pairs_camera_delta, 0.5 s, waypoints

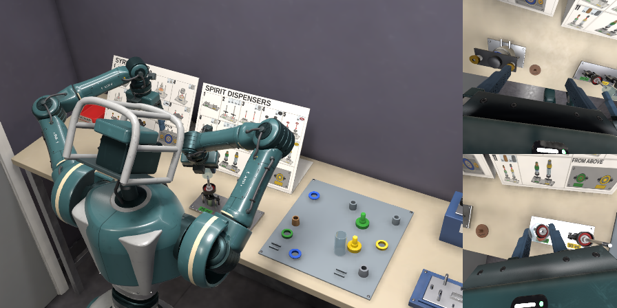R -80 49 1759, 15 37 92, 98 5 -18, 35. L -284 -109 1862, 7 78 62, 85 28 -45, 110. Base. Camera 2175, -7 -78 -62

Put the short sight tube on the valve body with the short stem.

R: position x=+3 y=+35 z=+28 grip=-4 | L: position x=+0 y=+0 z=+0
